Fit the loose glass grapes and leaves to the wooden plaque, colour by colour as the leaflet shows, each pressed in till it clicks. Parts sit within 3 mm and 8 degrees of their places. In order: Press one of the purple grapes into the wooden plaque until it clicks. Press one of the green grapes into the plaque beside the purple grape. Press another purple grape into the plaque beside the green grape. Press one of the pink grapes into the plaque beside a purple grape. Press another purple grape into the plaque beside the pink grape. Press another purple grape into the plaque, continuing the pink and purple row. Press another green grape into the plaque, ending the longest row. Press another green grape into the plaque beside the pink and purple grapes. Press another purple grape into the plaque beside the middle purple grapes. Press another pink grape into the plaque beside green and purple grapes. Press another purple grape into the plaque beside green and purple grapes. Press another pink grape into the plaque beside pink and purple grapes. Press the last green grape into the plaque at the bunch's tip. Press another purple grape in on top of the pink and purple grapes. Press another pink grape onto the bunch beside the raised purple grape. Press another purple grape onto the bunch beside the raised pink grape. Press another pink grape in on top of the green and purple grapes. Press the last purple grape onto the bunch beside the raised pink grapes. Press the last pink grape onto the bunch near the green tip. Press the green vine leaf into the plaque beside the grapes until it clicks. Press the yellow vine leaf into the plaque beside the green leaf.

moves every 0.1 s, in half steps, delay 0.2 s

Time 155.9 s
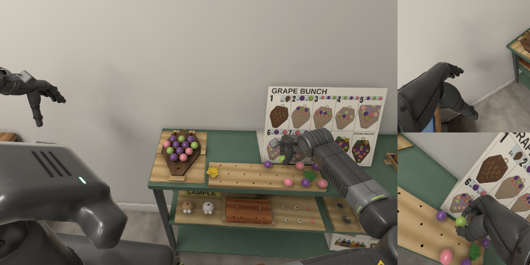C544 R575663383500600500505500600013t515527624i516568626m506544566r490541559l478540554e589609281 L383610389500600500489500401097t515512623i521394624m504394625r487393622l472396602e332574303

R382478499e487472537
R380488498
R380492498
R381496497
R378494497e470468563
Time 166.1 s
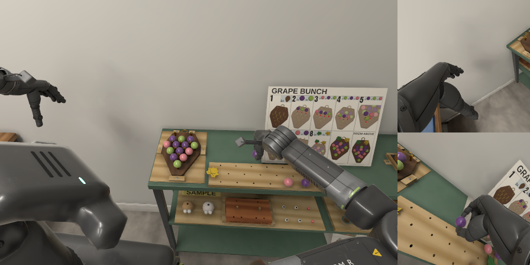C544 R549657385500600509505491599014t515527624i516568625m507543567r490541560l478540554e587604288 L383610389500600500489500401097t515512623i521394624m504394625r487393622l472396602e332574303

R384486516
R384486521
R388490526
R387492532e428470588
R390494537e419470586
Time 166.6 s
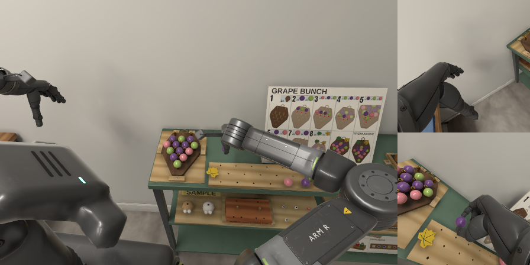C544 R521654389500600509505491599014t515527624i516568625m507543567r490541560l478540554e578596307 L382610389500600500489500401097t515512623i521394624m504394625r487393622l472396602e332574303

R392494543500502500500
R396496545
R394496549
R397498549e405498564
R402498548e404502557
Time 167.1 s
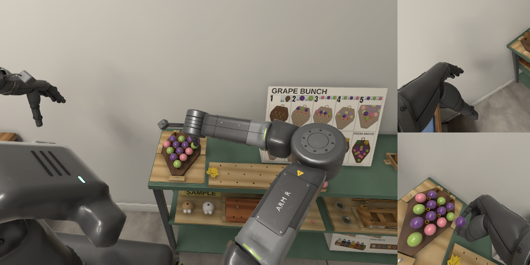C544 R494653398501600508506492599014t515527624i516568625m507543567r490541560l478540554e558591328 L382610389500600500489500401097t515512623i521394624m504394625r487393622l472396602e332574303

R418504539e416504544
R441512527
R468514515
hold
hold
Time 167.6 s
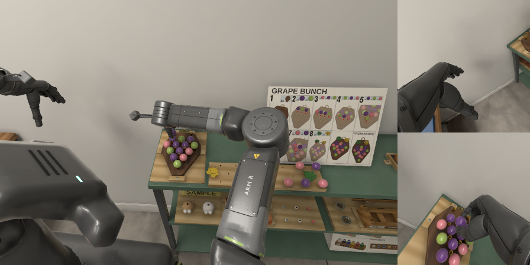C544 R472654409501600508506492600014t515527624i516568625m507543567r490541560l478540554e537592340 L382611389501600500489500401097t515512623i521394624m504394625r487393622l472396602e332574303

hold
hold
R502498499
hold
R503498497
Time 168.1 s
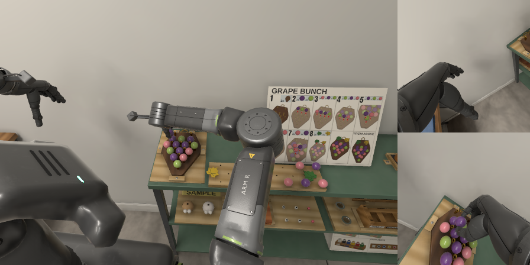C544 R470655410501600508506491599014t515527624i516568625m507543567r490541560l478540554e536592341 L382610389500600500489500401097t515512623i521394624m504394625r487393622l472396602e332574303

R505498496
hold
hold
hold
R502506499
R502516499
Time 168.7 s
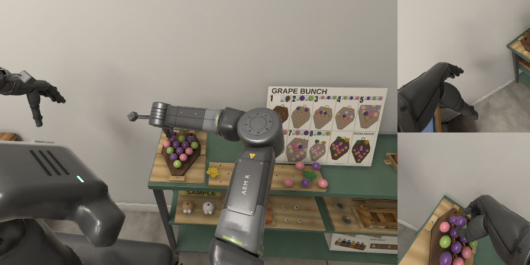C544 R470655410501600509506491599014t515527624i516568625m507543567r490541560l478540554e536593341 L382611389500600500489500401097t515512623i521394624m504394625r487393622l472396602e332574303

R503526497
R503526497
R503524497
R502518499
R502510499
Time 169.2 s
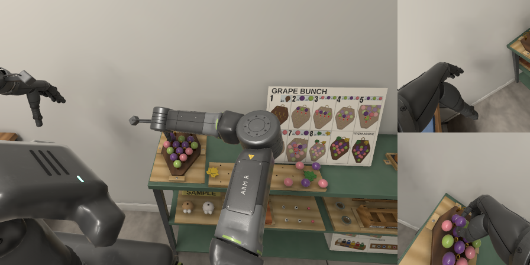C544 R470660410501600508506491599014t515527624i516568625m507543567r490541560l478540554e536595342 L382611389500600500489500401097t515512623i521394624m504394625r487393622l472396602e332574303

R502502499
hold
hold
R502506499t502515496i501486496
R502514499t503529490i504473490
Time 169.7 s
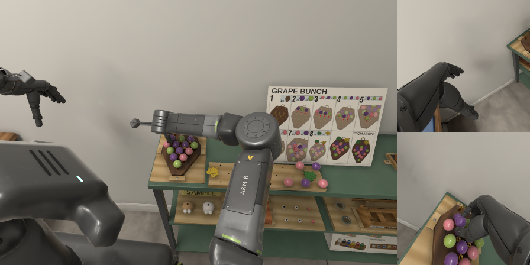C544 R470663410501600509506491599014t516527624i516567625m507543567r490541560l478540554e536597342 L382610389500600500489500401097t515512623i521394624m504394625r487393622l472396602e332574303

R502522499t505540482i507462482m500501498r500501498l500500499
R503528497t505540481i507463482l500501498e495510504
R503530497m500501497r500501498
Rt504539482r499501498l500501498
hold
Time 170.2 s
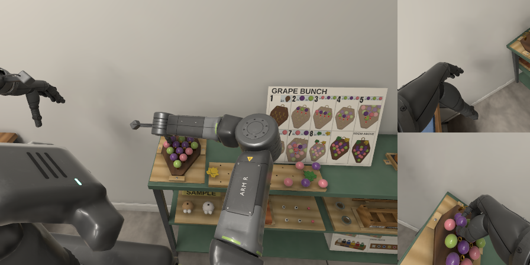C544 R470664410500600510506490599012t516529624i515566625m507544565r490542558l478541553e536598343 L382610389500600500489500401097t515512623i521394624m504394625r487393622l472396602e332574303

hold
hold
R504512499t502521493i503479493
R504500499t501500500i500499500
R503498500t500499500i500501500
R504492499t500499500i500501500
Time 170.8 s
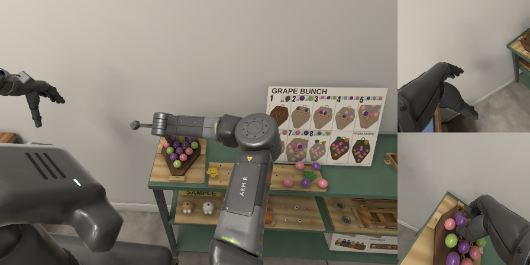C544 R470664410500600509506491599012t515529624i515567625m507545564r489543556l478542551e536597343 L382610389500600500489500401097t515512623i521394624m504394625r487393622l472396602e332574303

R506472498t500499500i500502500
R512450492t500499500i500503500
R540444479t499494500i500504500m500499504r500500502l501498502e536464474
R574456460t499495500m500500506r501497504l500499502
R599476449t500496500m500500506r500498506l501498505
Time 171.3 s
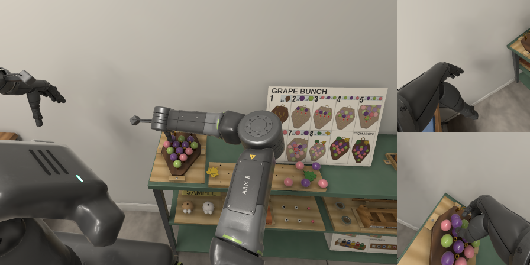C544 R472658410501600509506491599017t515525624i515571625m507545564r489543556l478542551e537595342 L382610389500600500489500401097t515512623i521394624m504394625r487393622l472396602e332574303

R608490444t500499500m500500506r500499503
R609498445m500499505r500500502e597502432
R607498447r500500502l500500502e587500427
R610500450
R610500455r500500502l500500502
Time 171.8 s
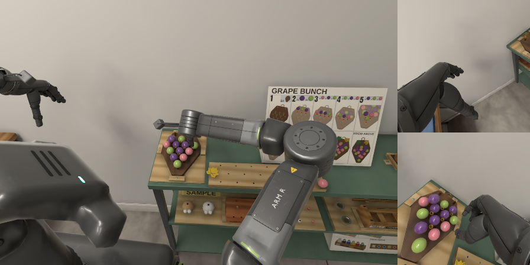C544 R495654398500600509506491599022t515521624i515573625m507543573r490540562l479539556e558592329 L383610389500600500489500401097t515512623i521394624m504394625r487393622l472396602e332574303

R615504461r500500502
R617504467r500500502l501500502e569526409
R618504474e559524409
R618504480500498500500e549526413
R620504486
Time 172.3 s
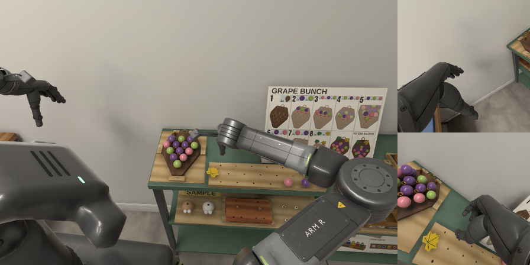C544 R523655388500600509506491599022t515521624i515573625m507543574r490540565l479539559e577596308 L382611389500600500489500401097t515512623i521394624m504394625r487393622l472396602e332574303

R620508489
R618508490
R618508490
R618506490
R618506490
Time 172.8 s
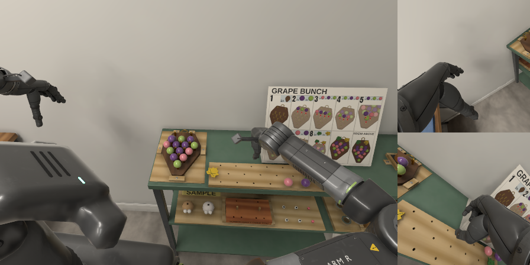C544 R552656385500600509505491599022t515521624i515573625m507543574r490540566l479539560e587604288 L383610389500600500489500401097t515512623i521394624m504394625r487393622l472396602e332574303

R618506490
R618508490
R613514490e503510479
R604522492e502506487
R577528494e503504495
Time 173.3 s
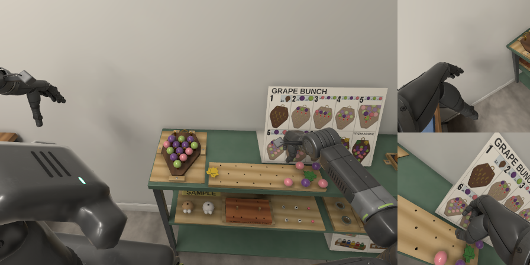C544 R581659383500600509505491599022t515521624i515573625m507543574r490540566l479539560e590610277 L383610389500600500489500401097t515512623i521394624m504394625r487393622l472396602e332574303

R546534495e502506499
R517520498
hold
hold
R499498498
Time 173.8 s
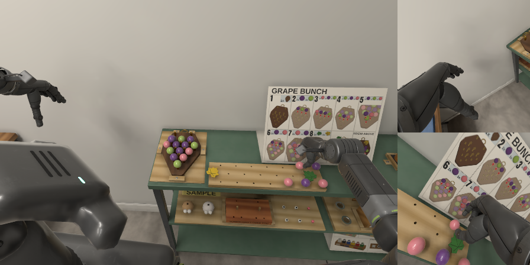C544 R595665382500600509505491599022t515521624i515573625m507543574r490540566l479539560e590611276 L383610389500600500489500401097t515512623i521394624m504394625r487393622l472396602e332574303

hold
R499508498
R496522498
R496534498
R497534500
R497526500t500505500i500496500
